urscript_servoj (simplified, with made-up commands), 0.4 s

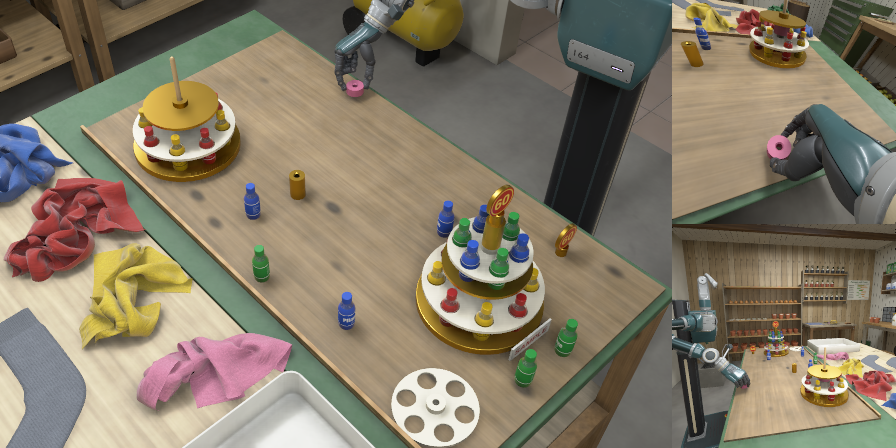R joints 84 138 -115 128 -123 22 -120, 238 -478 39, 31 29 -91, 69 -72 0, 21, tips 16 21 124, 15 70 125, 7 44 68, -10 40 61, -21 40 55. Torso joints 618. Base. Camera 1451 390 1193, -54 -41 -74, -60 80 0
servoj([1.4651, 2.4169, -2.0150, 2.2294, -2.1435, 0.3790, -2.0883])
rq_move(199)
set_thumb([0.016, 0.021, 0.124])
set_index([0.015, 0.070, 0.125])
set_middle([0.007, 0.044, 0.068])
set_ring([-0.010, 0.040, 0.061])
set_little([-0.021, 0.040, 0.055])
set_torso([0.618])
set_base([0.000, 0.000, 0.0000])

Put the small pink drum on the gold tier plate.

servoj([1.5058, 2.2863, -1.7845, 2.1959, -2.0919, 0.6378, -1.9079])
rq_move(239)
set_thumb([0.016, 0.033, 0.122])
set_index([0.017, 0.058, 0.123])
set_middle([0.007, 0.044, 0.064])
set_ring([-0.010, 0.041, 0.057])
set_little([-0.021, 0.040, 0.052])
set_base([0.000, 0.000, 0.0002])
